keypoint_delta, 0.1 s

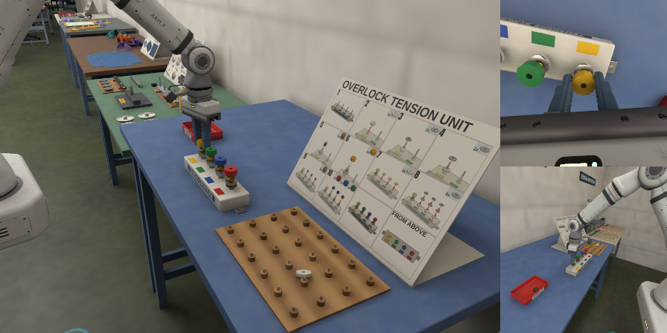R -132 415 996, -1 100 0, -68 0 73, 27. Camera 497, 0 44 90, 100 1 0

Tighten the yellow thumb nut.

R500500500491500507509500494
